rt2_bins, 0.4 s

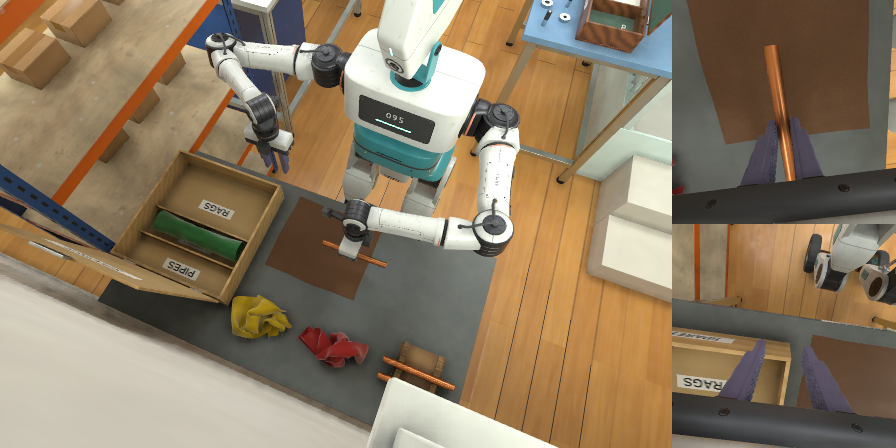R 297 -300 948, 0 0 -100, -6 100 0, 49. L 428 25 875, 1 1 -100, -100 -7 -1, 17. Base. Camera 798 172 1983, -36 -20 -91, -44 90 -2

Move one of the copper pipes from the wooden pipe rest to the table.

0 128 128 128 128 128 128 157 105 85 116 127 131 128 254 128 128 128
